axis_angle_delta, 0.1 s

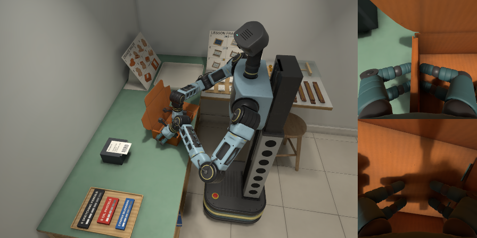R 412 -24 -1, 1 0 -100, -5 -100 0, 41, tips 19 -29 113, 19 28 113, -19 28 112, -19 -28 113. L 495 112 23, 62 -12 -77, -26 -96 -7, 7, tips 19 10 108, 19 -13 109, -19 -12 108, -19 11 108. Base. Camera 212 992 1027, 14 -72 -68, -99 -16 -3

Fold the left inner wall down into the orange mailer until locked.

right position: 0.0 0.0 -0.9; rotation: -0.69 0.63 0.35 0.5; gripper: 4.5; thumb: 0.0 -0.3 0.1; index: 0.0 0.4 0.3; middle: 0.0 0.6 0.3; ring: 0.0 -0.6 0.3
left position: 0.3 -0.1 -1.4; rotation: -0.30 -0.94 -0.18 1.5; gripper: 0.4; thumb: 0.0 0.1 0.0; index: 0.0 0.3 -0.2; middle: 0.0 0.1 -0.2; ring: 0.0 -0.1 -0.1
base: 0.0 0.0 0.0
